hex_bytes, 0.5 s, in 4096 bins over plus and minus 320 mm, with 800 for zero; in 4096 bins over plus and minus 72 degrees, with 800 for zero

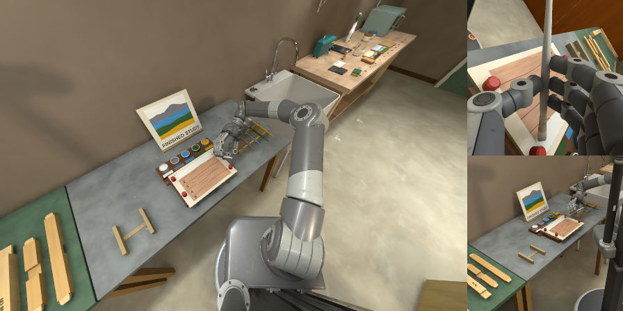R -58 645 470, -42 38 -83, -76 -64 9, 5, tips 0 -15 175, 30 13 177, 0 13 178, -30 14 178. Base. Camera 778, 0 81 58, 100 0 0

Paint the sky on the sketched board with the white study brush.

83793BA35800800800FFF800800800800800800800800800800800800800800800
